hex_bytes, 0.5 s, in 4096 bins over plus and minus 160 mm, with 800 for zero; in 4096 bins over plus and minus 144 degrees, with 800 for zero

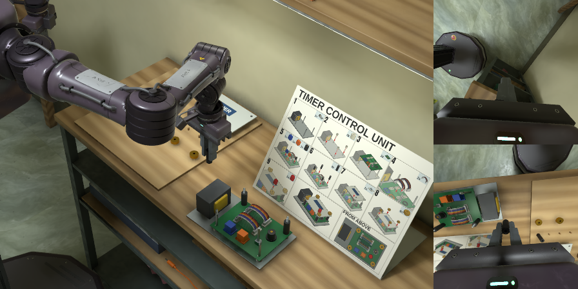R -21 1161 1275, 0 100 1, -68 -1 73, 15. L -527 1170 1769, 0 100 -1, 35 0 94, 0. Base. Camera 1307, 0 66 75, 100 0 0

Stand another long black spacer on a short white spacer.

B2838B8028038017D8FFF800800800800800800FFB800800800
